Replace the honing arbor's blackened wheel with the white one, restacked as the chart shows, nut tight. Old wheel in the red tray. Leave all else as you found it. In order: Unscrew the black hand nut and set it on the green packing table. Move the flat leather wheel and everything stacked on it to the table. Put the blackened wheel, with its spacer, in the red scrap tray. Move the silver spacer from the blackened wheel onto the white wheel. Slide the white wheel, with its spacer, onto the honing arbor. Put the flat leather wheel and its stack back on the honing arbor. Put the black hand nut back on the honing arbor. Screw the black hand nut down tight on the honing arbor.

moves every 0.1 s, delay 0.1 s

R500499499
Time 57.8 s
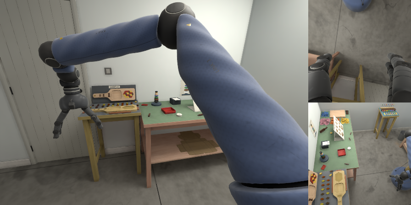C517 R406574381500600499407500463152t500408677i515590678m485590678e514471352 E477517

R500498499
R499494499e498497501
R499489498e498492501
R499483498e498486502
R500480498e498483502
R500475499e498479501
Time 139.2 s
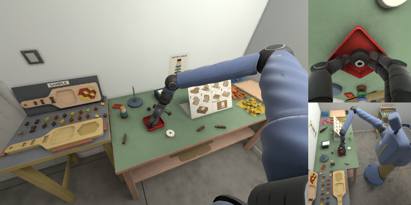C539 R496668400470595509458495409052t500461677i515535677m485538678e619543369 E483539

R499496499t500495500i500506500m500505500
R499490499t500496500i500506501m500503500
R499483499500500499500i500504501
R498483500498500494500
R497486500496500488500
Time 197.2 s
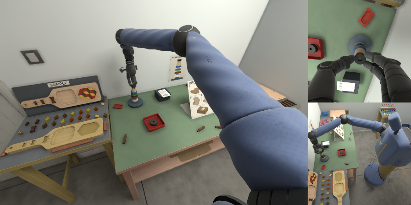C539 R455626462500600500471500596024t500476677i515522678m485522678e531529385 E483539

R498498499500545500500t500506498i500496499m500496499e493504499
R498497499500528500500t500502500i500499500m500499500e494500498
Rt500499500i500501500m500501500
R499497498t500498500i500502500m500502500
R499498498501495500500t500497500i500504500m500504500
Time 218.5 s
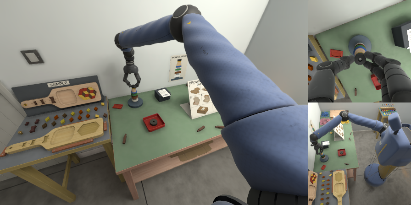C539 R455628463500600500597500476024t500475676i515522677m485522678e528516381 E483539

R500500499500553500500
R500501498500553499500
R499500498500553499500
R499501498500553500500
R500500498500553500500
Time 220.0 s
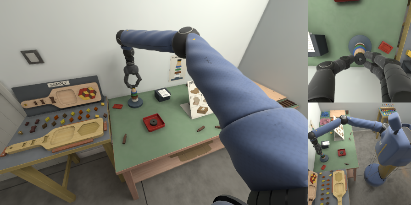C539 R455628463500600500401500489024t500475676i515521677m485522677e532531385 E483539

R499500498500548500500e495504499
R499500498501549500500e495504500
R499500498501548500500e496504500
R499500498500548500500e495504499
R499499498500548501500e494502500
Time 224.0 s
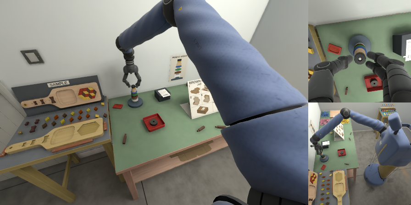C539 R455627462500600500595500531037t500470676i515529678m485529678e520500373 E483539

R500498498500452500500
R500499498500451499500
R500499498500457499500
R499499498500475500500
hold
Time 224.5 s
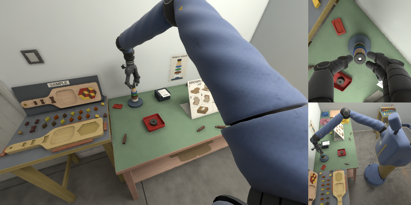C539 R455627462500600500543500590037t500470676i515529678m485529678e520499373 E483539

hold
hold
hold
Rt500504500i500496500m500495500
R500499499500501499500e497511504
R500499499500502499500t500504500i500496500m500495500e497511504
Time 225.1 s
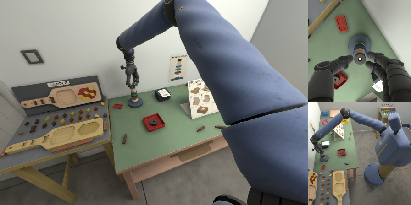C539 R455627462500600500541500591031t500473676i515527678m485526678e520500374 E483539

R500499499500502500500t500504500i500496500m500495500
R500498499500502500500t500501500i500496500m500495500
R500498499500505500500t500499500i500496500m500495500
R499499499500522500500i500496500m500499500
R499500499500539500500t500501500i500501500e505524511
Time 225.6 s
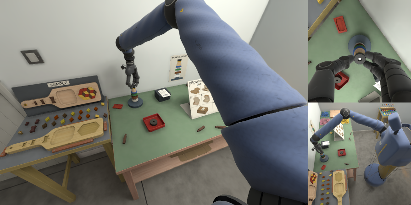C539 R455627463500600500554500584027t500473677i515522678m485521678e521502375 E483539

R499501498500548500500t500510497i500495498m500493497
R500502498500551500500t500517494i500489496m500486495
R499501498500551500500t500522492i500485495m500483494
R499501498500550500500
R500501498500550500500
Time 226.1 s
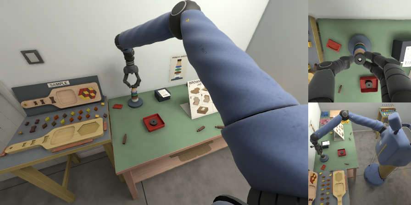C539 R455628463500600500599500510022t500476676i515520677m485521677e526512380 E483539

R500501498500551500500
R500501498500551500500
R500501498500551500500
R500501498500550499500
R500501498500550499500
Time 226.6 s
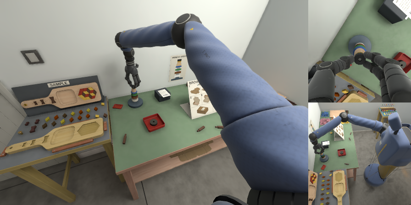C539 R455628463500600500568500427022t500475676i515520677m485520677e529521383 E483539

R499501498500551500500
R500501498500549500500e497517503
R500503498500538500500e495506500
R500505498501526500500e493498499
R500505498501520500500e492494498
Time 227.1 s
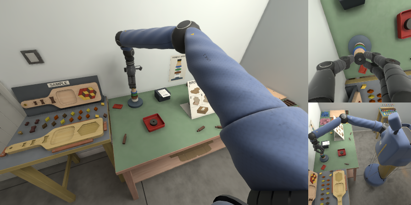C539 R455628463500600500500500400022t500476676i515520677m485520677e530524384 E483539

R500505498500519500500e490494497
R500505498500519500500e491496498
R499505498500519500500e494504500
R499505498500519500500
R500505498500519500500
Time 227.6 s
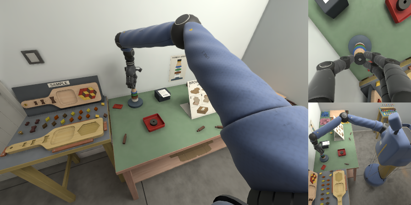C539 R455628463500600500462500407022t500476676i515520677m485520677e529521383 E483539

R500505497500519500500e494504501
R500505497500519499500e493501499
R499505497500519499500e495506500
R499505498500519500500
R500505498500519500500e496510502
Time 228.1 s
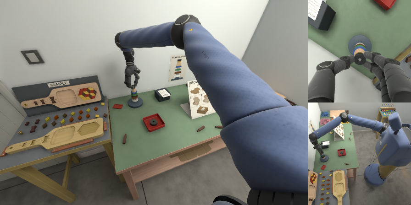C539 R455628463500600500435500424022t500476676i515520677m485520677e529521383 E483539

R500505497500519500500e495503500
R499505497500519500500e495503500
R499505497500519500500
R499505498500519500500
R499505498500519500500e495507501
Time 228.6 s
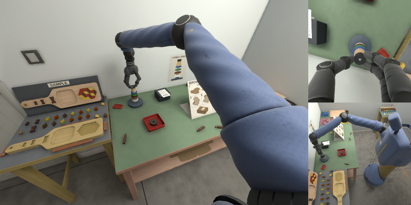C539 R455628463500600500413500451022t500476676i515520677m485520677e529521383 E483539

R499505497500519500500e493502500
R499505497500518499500
R499499499500498500500
hold
hold
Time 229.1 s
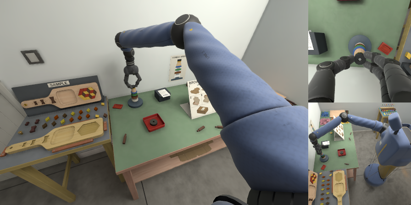C539 R455628463500600500407500463022t500476676i515520677m485520677e529520382 E483539

hold
hold
R499502498
R499505498t500527487i500480492m500478491
R499508498t500529486i500479491m500477491
R499510499500500500500t500529486
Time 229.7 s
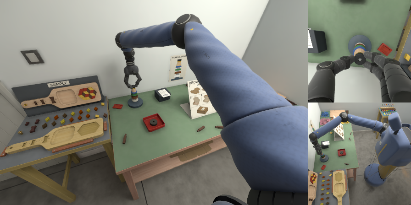C539 R455629463499600500407499463021t500476675i515520677m485520677e529520383 E483539

R499510499500504500500i500479492
R499509498500508499500
R499509498500510499500
R499509498500510500500
R499509498500511500500e497509502
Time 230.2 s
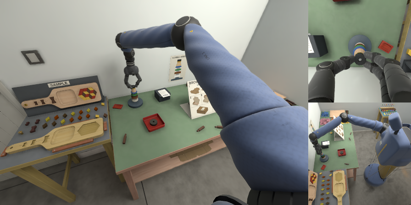C539 R455629464499600500403499477021t500476675i515520676m485520677e530522384 E483539

R499509498500511499500e494503499
R499509498500508499500e493502499
R498509498500506499500
R499509498500505500500
R499509498500504500500
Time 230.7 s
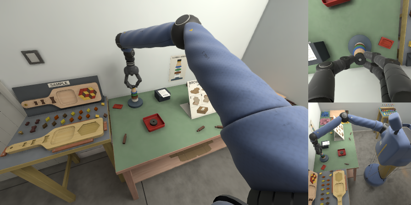C539 R455629464499600500400499490021t500476675i515520676m485520677e530521384 E483539

R499509498500504499500
R499509498500504499500
R498509498500505499500
R499499499500499500500
R499499499500498500500
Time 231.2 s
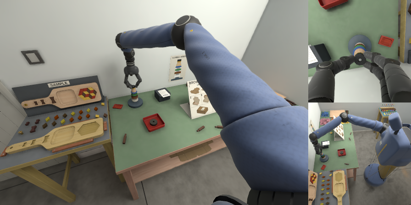C539 R455628463499600500400499492021t500476675i515520677m485520677e529521383 E483539

hold
hold
hold
R499499499500500500500t500521492i500485495m500483494
R499499499500499500500t500506498i500495499m500495499
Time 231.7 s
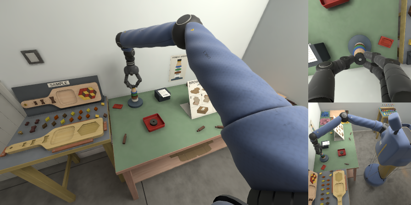C539 R455628463499600500400499491021t500476675i515520677m485520677e530520383 E483539

Rt500499500i500501500m500501500
R499498499501500499500t500498500i500502500m500502500
Rt500497500i500503500m500503500
R499497499t500496500i500506500m500505500
R499489498t500485501i500518501m500517500
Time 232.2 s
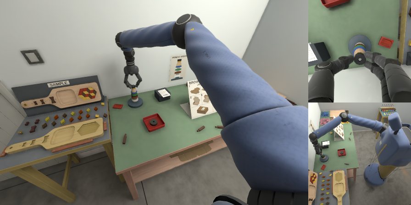C539 R455628463500600500400500491030t500472676i515523677m485524678e530520383 E483539

R498479498t500479501i500529500m500524500
R498471497i500522500e490487495
R498467497i500511500e488478491
R499460497e487476490
R499455498e488478489
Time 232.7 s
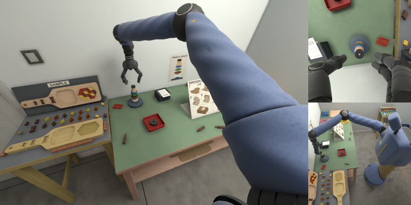C539 R455614462499600501400500490075t500451677i515549678m485548678e528509379 E483539

R500455498i500499500e486479489
R500458499e482477487
R499468499e483483489
R498478498
R500489498
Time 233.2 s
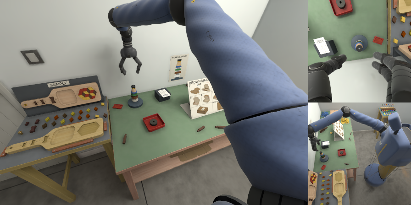C539 R455595463499600501400499490075t500451677i515548678m485548678e524498374 E483539

hold
hold
R499499498
hold
hold
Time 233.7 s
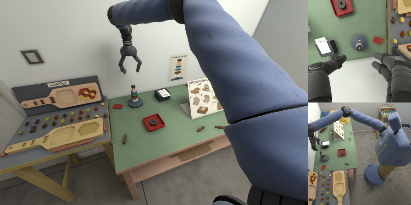C539 R455595463500600500400500490075t500451677i515548678m485548678e524497373 E483539

hold
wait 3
R500499497
hold
hold
hold
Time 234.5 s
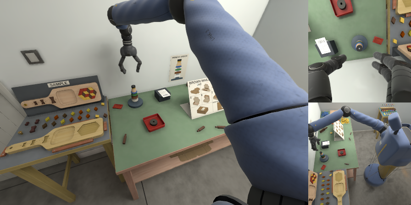C539 R455595462500600500400500490075t500451677i515548678m485548678e524497373 E483539

hold
hold
hold
hold
hold
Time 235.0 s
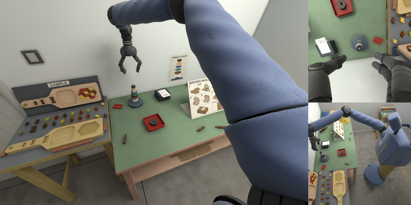C539 R455595462500600500400500490075t500451677i515548678m485548678e524497373 E483539

hold
hold
hold
hold
hold
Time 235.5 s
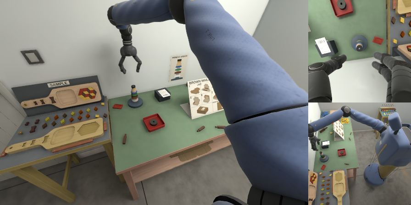C539 R455595462500600500400500490075t500451677i515548678m485548678e524497373 E483539

done
